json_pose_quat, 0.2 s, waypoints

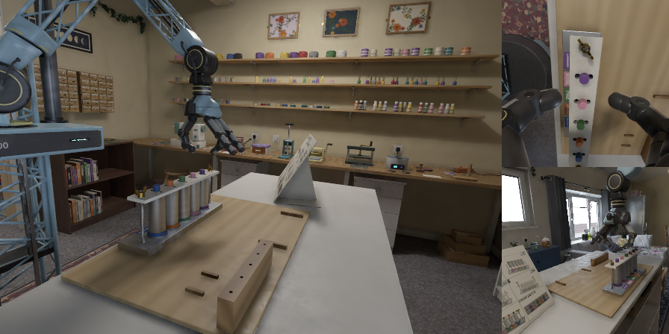R 523 331 231, 2 1 -100, 100 9 2, 58, tips 0 -41 165, 30 124 158, 0 39 167, -30 123 159. Base. Camera 1042 -391 369, -42 88 -21, 90 44 5
{"arm": {"position": [0.523, 0.331, 0.231], "rotation": [0.003, 0.673, 0.739, 0.013], "gripper": 0.058, "thumb": [0.000, -0.041, 0.165], "index": [0.030, 0.124, 0.158], "middle": [0.000, 0.039, 0.167], "ring": [-0.030, 0.123, 0.159]}, "base": [0.000, 0.000, 0.000]}

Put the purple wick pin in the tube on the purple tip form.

{"arm": {"position": [0.523, 0.330, 0.259], "rotation": [-0.001, 0.673, 0.739, 0.004], "gripper": 0.061, "thumb": [0.000, -0.043, 0.167], "index": [0.030, 0.125, 0.157], "middle": [0.000, 0.040, 0.169], "ring": [-0.030, 0.125, 0.157]}}
